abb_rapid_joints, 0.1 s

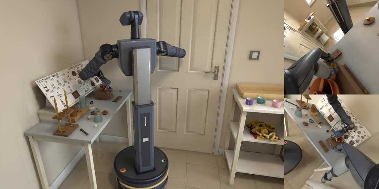R joints 61 60 -71 133 82 -58 -11, 360 -111 1047, 0 0 -100, 18 98 0, 96, tips 15 -12 123, 21 106 124, 4 106 125, -13 107 122, -28 104 102. L joints 36 38 -47 79 87 -94 -104, 442 221 864, 0 0 -100, 66 75 0, 13, tips 21 -31 124, 25 -60 126, 5 -59 125, -10 -43 56, -22 -41 51. Torso joints 805. Base. Camera -1478 403 1541, 89 -26 -36, -29 -96 -3
T_ROB_R: MoveAbsJ [60.7,59.7,-71.0,132.9,81.6,-58.4,-11.3], vmax, fine, tool0;
T_ROB_R: g_MoveTo 96.0;
T_ROB_R: Set_thumb [14.9,-12.0,123.1];
T_ROB_R: Set_index [21.1,105.7,124.2];
T_ROB_R: Set_middle [4.0,106.3,125.3];
T_ROB_R: Set_ring [-12.5,106.7,121.6];
T_ROB_R: Set_little [-28.1,104.4,102.2];
T_ROB_L: MoveAbsJ [36.3,38.1,-47.4,79.3,86.8,-94.5,-104.3], vmax, fine, tool0;
T_ROB_L: g_MoveTo 13.3;
T_ROB_L: Set_thumb [20.6,-31.4,124.1];
T_ROB_L: Set_index [24.7,-60.3,126.1];
T_ROB_L: Set_middle [5.1,-59.0,124.6];
T_ROB_L: Set_ring [-10.0,-42.6,56.0];
T_ROB_L: Set_little [-21.7,-41.5,50.9];
Set_torso [805.4];
Set_base [0.0,0.0,0.0];

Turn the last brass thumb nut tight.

T_ROB_R: Set_index [21.1,105.6,124.3];
T_ROB_L: MoveAbsJ [38.0,37.1,-49.2,77.8,86.1,-97.6,-109.4], vmax, fine, tool0;
T_ROB_L: g_MoveTo 0.4;
T_ROB_L: Set_thumb [13.7,-65.2,109.2];
T_ROB_L: Set_index [19.9,-39.7,117.2];
T_ROB_L: Set_middle [5.4,-46.3,118.5];
T_ROB_L: Set_ring [-10.5,-42.2,56.6];
T_ROB_L: Set_little [-21.2,-41.1,51.5];
